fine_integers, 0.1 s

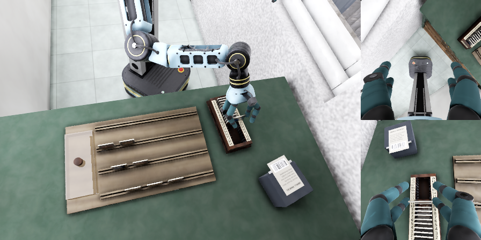R 630 -388 126, 51 -28 -81, -64 -75 -14, 45, tips 19 -31 131, 19 31 131, -19 31 131, -19 -31 131. L 494 -4 335, 0 0 -100, 0 -100 0, 112, tips 19 66 131, 19 -66 131, -19 -66 131, -19 66 131. Base. Camera 556 -771 759, -14 38 -92, 84 54 10
63000,-38770,12625,27126,-10659,9277,4536,1858,-3063,13077,1857,3093,13090,-1857,3146,13114,-1857,-3097,13144,49383,-424,33549,-31396,1,41,11170,1857,6610,13104,1857,-6607,13105,-1857,-6607,13104,-1857,6614,13101,0,0,0

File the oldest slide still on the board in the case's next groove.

62864,-38854,11229,27126,-10660,9278,4575,1858,-3009,13070,1857,3166,13091,-1857,3156,13116,-1857,-3048,13143,49392,-421,33536,-31406,0,23,11170,1857,6610,13104,1857,-6607,13105,-1857,-6607,13104,-1857,6614,13101,9,15,3
